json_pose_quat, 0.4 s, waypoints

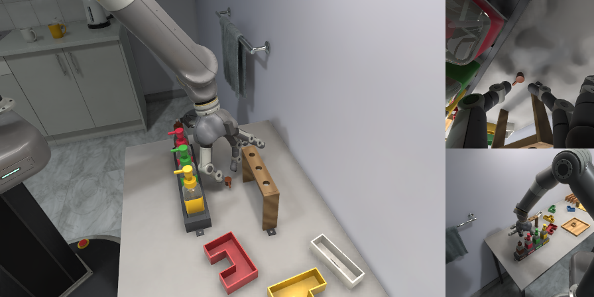R 398 476 54, 25 -1 -97, 3 100 0, 33, tips 0 -29 176, 30 123 158, 0 27 178, -30 124 157. Base. Camera 770 63 578, -53 57 -63, 77 63 -7
{"arm": {"position": [0.398, 0.476, 0.054], "rotation": [0.125, 0.014, 0.992, -0.002], "gripper": 0.033, "thumb": [0.000, -0.029, 0.176], "index": [0.030, 0.123, 0.158], "middle": [0.000, 0.027, 0.178], "ring": [-0.030, 0.124, 0.157]}, "base": [0.000, 0.000, 0.000]}

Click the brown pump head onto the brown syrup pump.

{"arm": {"position": [0.397, 0.476, 0.029], "rotation": [0.125, 0.022, 0.992, -0.003], "gripper": 0.019, "thumb": [0.000, -0.022, 0.176], "index": [0.030, 0.124, 0.157], "middle": [0.000, 0.019, 0.178], "ring": [-0.030, 0.125, 0.157]}}
